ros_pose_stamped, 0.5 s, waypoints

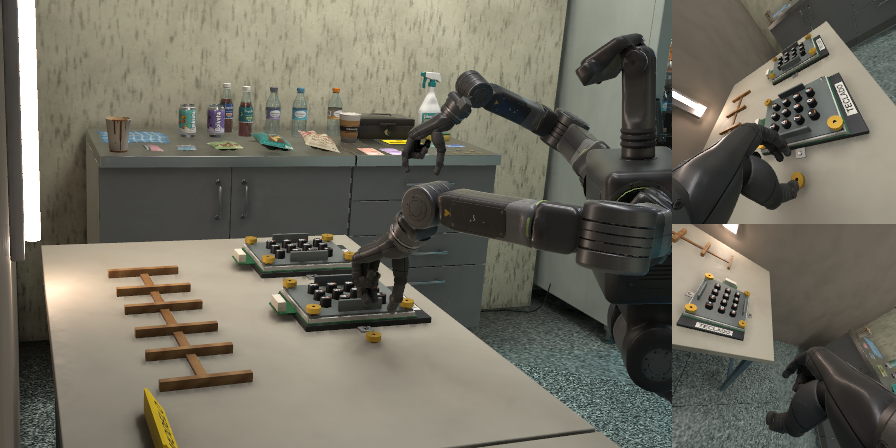R 453 -367 187, 0 0 -100, 100 0 0, 35, tips 15 12 125, 15 81 125, 6 44 74, -10 40 66, -22 40 59. L 483 279 71, 0 0 -100, -77 64 0, 35, tips 15 -22 124, 24 -71 125, 7 -72 126, -10 -40 66, -21 -39 59. Base. Camera 390 1698 568, 12 -96 -25, -99 -14 6
right_pose: {position: {x: 0.4531, y: -0.3671, z: 0.1871}, orientation: {x: -0.708, y: -0.707, z: 0.000, w: 0.000}}
right_gripper: {position: 0.0353}
right_thumb: {thumb_x: 0.0152, thumb_y: 0.0122, thumb_z: 0.1247}
right_index: {index_x: 0.0150, index_y: 0.0811, index_z: 0.1254}
right_middle: {middle_x: 0.0063, middle_y: 0.0440, middle_z: 0.0743}
right_ring: {ring_x: -0.0100, ring_y: 0.0402, ring_z: 0.0663}
right_little: {little_x: -0.0217, little_y: 0.0396, little_z: 0.0590}
left_pose: {position: {x: 0.4829, y: 0.2794, z: 0.0708}, orientation: {x: 0.423, y: -0.906, z: 0.002, w: 0.000}}
left_gripper: {position: 0.0345}
left_thumb: {thumb_x: 0.0150, thumb_y: -0.0220, thumb_z: 0.1242}
left_index: {index_x: 0.0239, index_y: -0.0715, index_z: 0.1253}
left_middle: {middle_x: 0.0066, middle_y: -0.0716, middle_z: 0.1256}
left_ring: {ring_x: -0.0097, ring_y: -0.0403, ring_z: 0.0660}
left_little: {little_x: -0.0210, little_y: -0.0393, little_z: 0.0592}
base: {forward: 0.0000, left: 0.0000, turn_left: 0.000}

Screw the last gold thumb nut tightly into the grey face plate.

right_pose: {position: {x: 0.4534, y: -0.3673, z: 0.1870}, orientation: {x: -0.708, y: -0.707, z: 0.000, w: 0.000}}
right_thumb: {thumb_x: 0.0150, thumb_y: 0.0122, thumb_z: 0.1247}
right_middle: {middle_x: 0.0063, middle_y: 0.0440, middle_z: 0.0744}
right_ring: {ring_x: -0.0101, ring_y: 0.0402, ring_z: 0.0657}
right_little: {little_x: -0.0218, little_y: 0.0397, little_z: 0.0591}
left_pose: {position: {x: 0.4896, y: 0.2920, z: 0.0191}, orientation: {x: 0.501, y: -0.866, z: 0.002, w: 0.000}}
left_gripper: {position: 0.0346}
left_thumb: {thumb_x: 0.0155, thumb_y: -0.0223, thumb_z: 0.1242}
left_middle: {middle_x: 0.0066, middle_y: -0.0715, middle_z: 0.1256}
left_ring: {ring_x: -0.0098, ring_y: -0.0402, ring_z: 0.0656}
left_little: {little_x: -0.0211, little_y: -0.0393, little_z: 0.0599}
